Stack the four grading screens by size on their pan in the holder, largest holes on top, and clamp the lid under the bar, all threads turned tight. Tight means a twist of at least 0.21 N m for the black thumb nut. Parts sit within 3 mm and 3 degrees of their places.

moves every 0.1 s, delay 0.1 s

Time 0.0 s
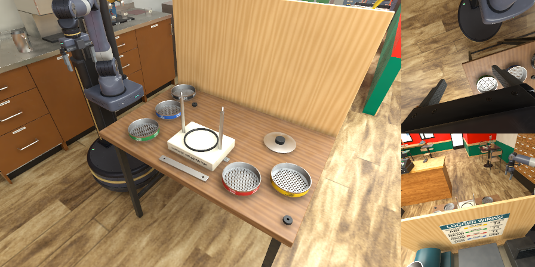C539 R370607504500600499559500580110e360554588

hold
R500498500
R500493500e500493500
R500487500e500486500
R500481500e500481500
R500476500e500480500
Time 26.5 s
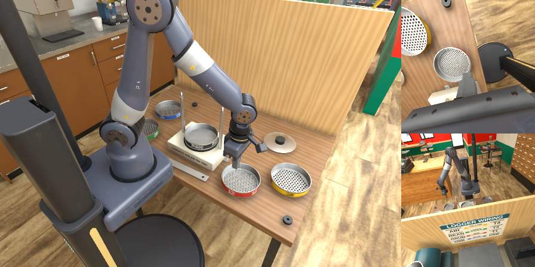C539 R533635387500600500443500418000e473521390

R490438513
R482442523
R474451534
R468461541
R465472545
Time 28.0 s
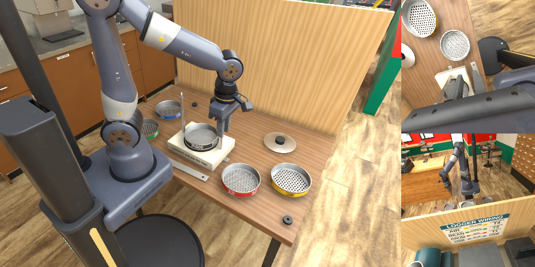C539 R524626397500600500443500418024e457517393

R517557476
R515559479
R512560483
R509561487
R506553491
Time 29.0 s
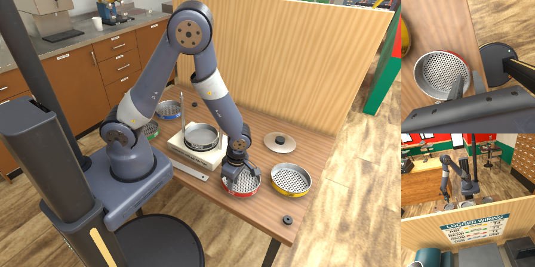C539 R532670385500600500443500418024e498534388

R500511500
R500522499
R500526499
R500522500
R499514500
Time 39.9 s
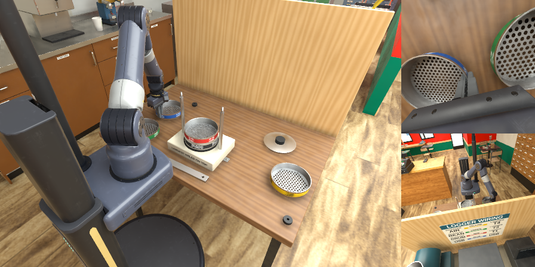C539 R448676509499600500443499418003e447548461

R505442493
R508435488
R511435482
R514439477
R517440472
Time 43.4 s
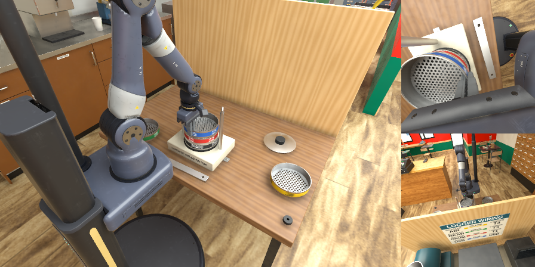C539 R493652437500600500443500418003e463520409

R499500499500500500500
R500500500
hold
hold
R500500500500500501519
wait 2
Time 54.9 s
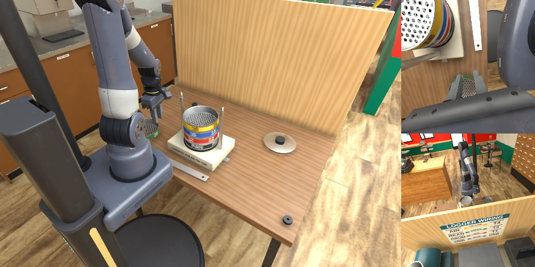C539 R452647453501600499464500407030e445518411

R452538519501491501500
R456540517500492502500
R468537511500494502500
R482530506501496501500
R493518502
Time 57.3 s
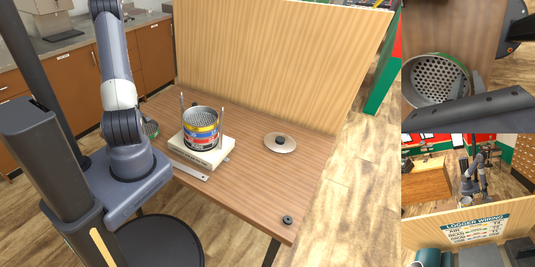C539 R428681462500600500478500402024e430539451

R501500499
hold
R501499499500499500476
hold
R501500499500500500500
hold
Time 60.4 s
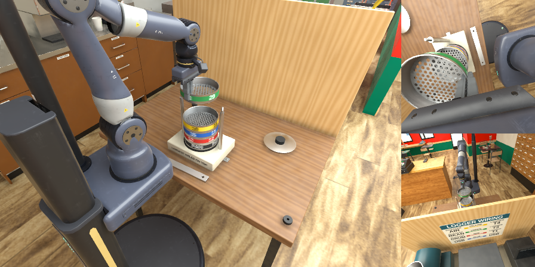C539 R493618437500600500443499418002e438517387

R501547500
R500536500
R500519500
R500506500
hold
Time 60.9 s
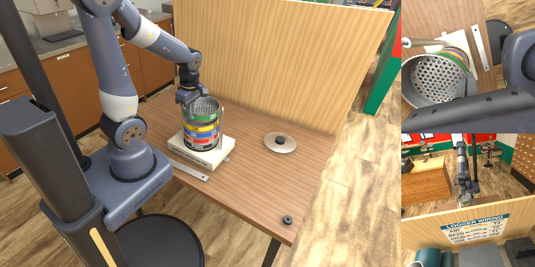C539 R493631437500600500443499418002e446516395

hold
R500505501
R499510501
R499513501
R500511500
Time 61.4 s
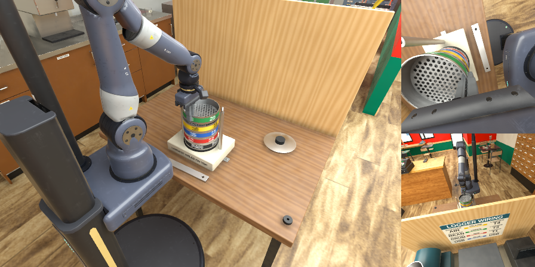C539 R492634437500600499443499418002e449516397

R500507500
hold
hold
hold
R500500499500500501520
hold
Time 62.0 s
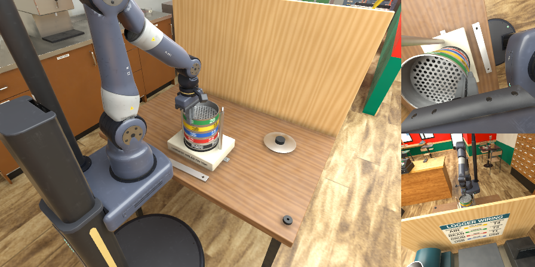C539 R492636437500600500443500418009e450517398

hold
hold
hold
hold
R500492500500500500540
R500477500
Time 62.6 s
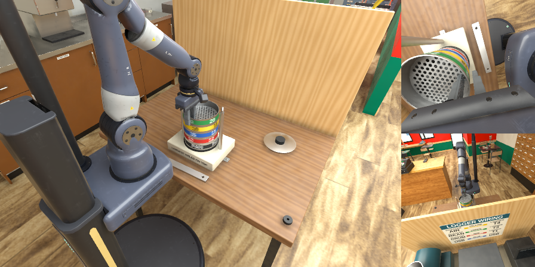C539 R492636437499600500443500418022e449516397

R505461501
R513451502
R526453505
R542463509
R555477512
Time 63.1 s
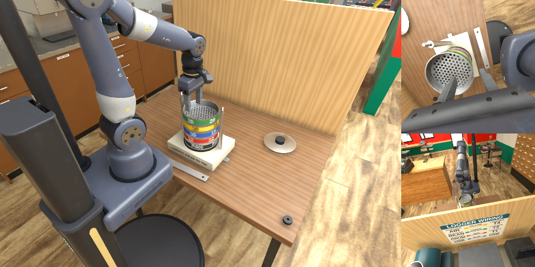C539 R503613439500600500443500418062e444516393

R561491513
R564501513
R563509513
R562516513
R561521512
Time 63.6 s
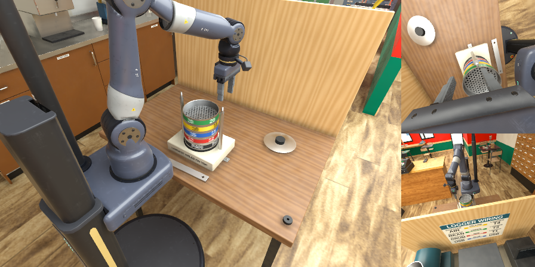C539 R536613447499600500443499418062e470521408

R560525512
R558528512
R556531511
R554534511
R552538511
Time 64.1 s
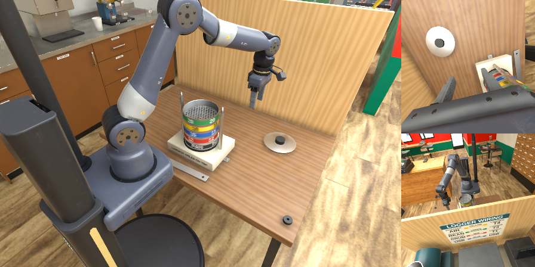C539 R564627453499600500443499418062e497539418

R549541510
R546545509
R543549508
R537553508
R530557506
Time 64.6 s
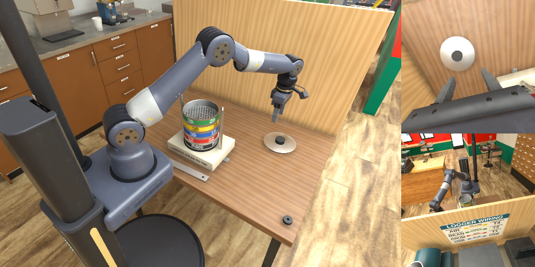C539 R589650458499600500443499418062e519568425

R520552504
R511542502
R504527501
R500512500
R500502500
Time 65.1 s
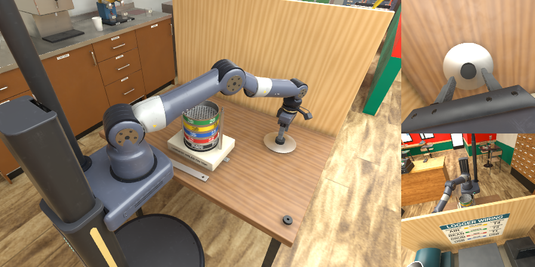C539 R597672460499600500443499418062e525585427

hold
hold
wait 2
R498499499
hold
R498499500
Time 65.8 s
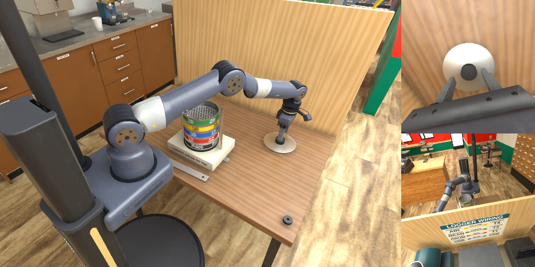C539 R597672460500600500443500418062e524584427

hold
hold
R498508500
R498518500
R498521500
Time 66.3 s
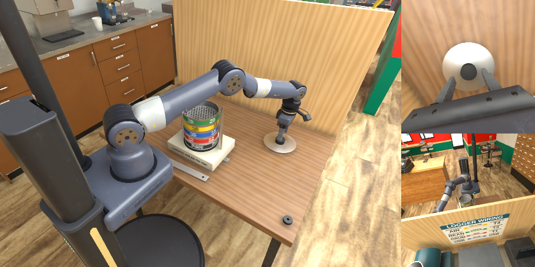C539 R596675460500600500443500418062e525587428

R499517500
R498510500
R499503500
hold
hold
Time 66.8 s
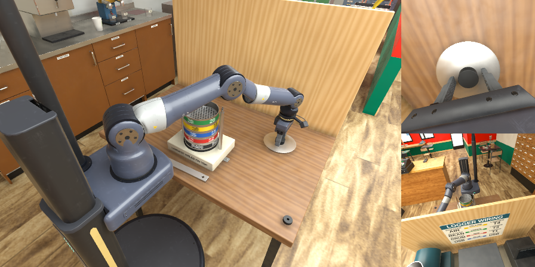C539 R596681460500600500443500418062e525589428

R499499500500500500460
R499499500500500500460
R499499499500500500460
R499499499500500500460
R500499499500500499460
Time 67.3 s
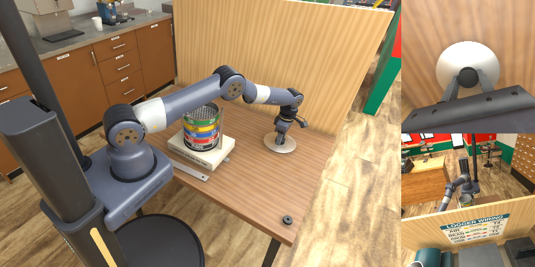C539 R596681460499600500443500418043e525589428

R500499500500500499490
R499491500500500500490
R498477500500500500490
R493459499
R484446498
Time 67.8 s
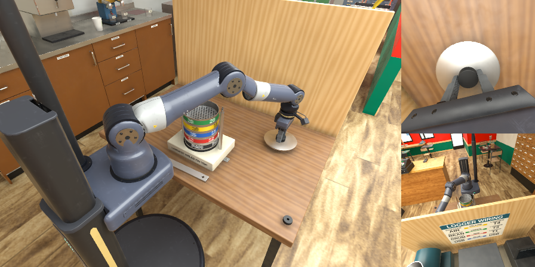C539 R595672460500600500443500418043e524582428

R476442498
R469443497
R464445496
R461447496
R459450496
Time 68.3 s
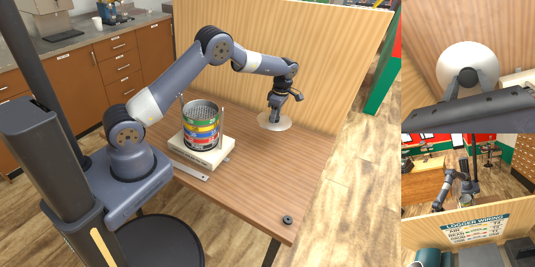C539 R579643458501600500443500418043e509552424

R457451496
R454453496
R452455495
R451457495
R450459495
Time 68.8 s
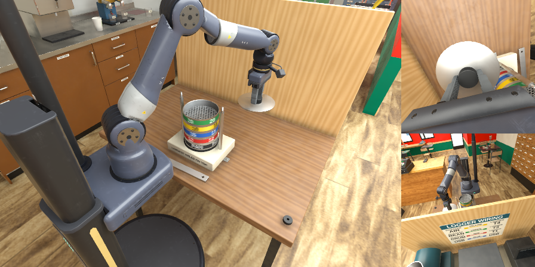C539 R554619456501600500443500418043e486530417

R448462495
R446465494
R443470494
R440477495
R442489495
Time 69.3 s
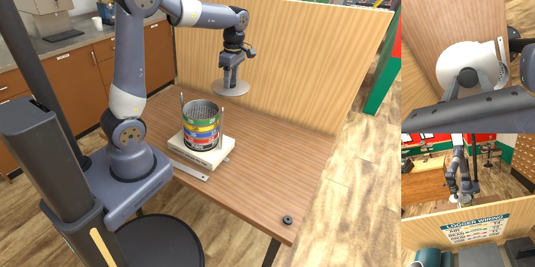C539 R524602454501600500443500418043e460519405

R446503495
R455522495
R467539496
R480545498
R491539499
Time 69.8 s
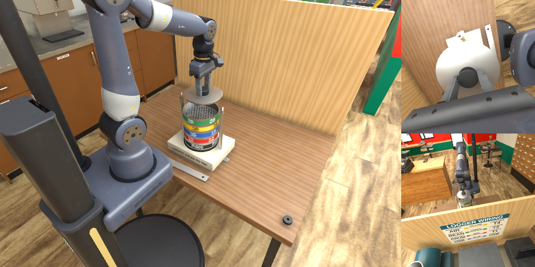C539 R503616452500600500443500418043e451517400

R497525499
R499510499
hold
hold
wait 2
R501500500
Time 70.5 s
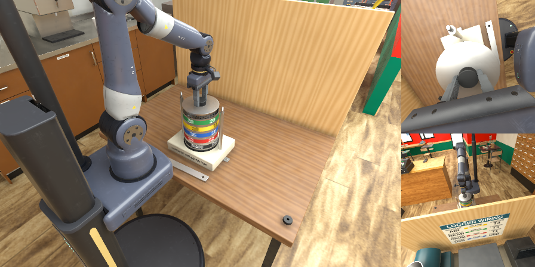C539 R503623452500600500443500418043e453517402

R502500500
hold
hold
hold
R499505500
R499511501
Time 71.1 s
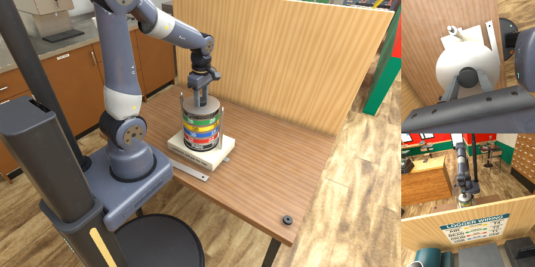C539 R503623452500600500443500418043e454517403

R500514501
R500512500
R500507499
hold
hold
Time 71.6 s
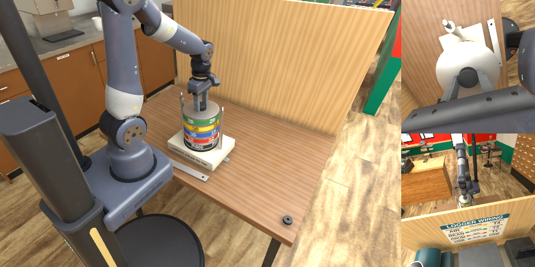C539 R503629452500600500443500418043e457518405

R500499499
hold
hold
R500499500
R500500500500500500515
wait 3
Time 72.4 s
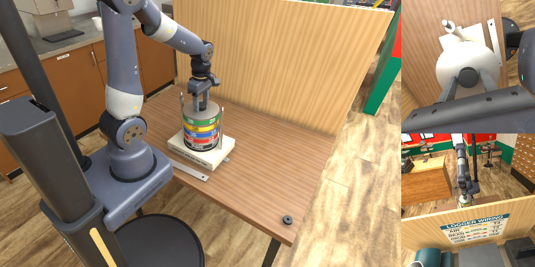C539 R503629452500600500443500418058e457518405

R500493499
R500479500
R500466500
R500460499
R500465499
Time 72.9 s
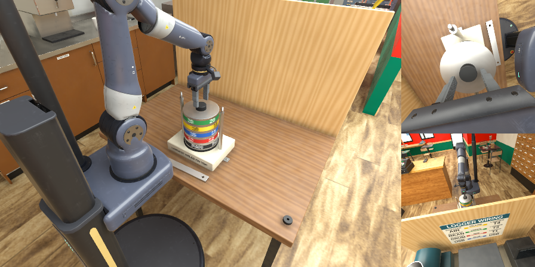C539 R503617452500600500443500418058e451517400

R500480500
R500495500500500500500
hold
hold
hold
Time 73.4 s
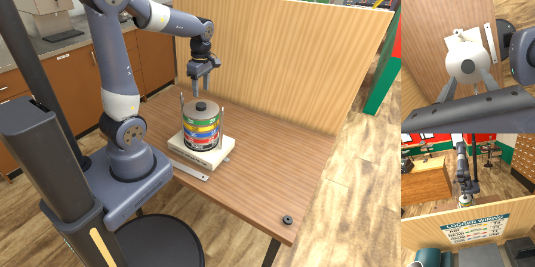C539 R503612452500600500443500418058e449517398

hold
B496506502
B487518505
B478530508
B473536510
B473535511
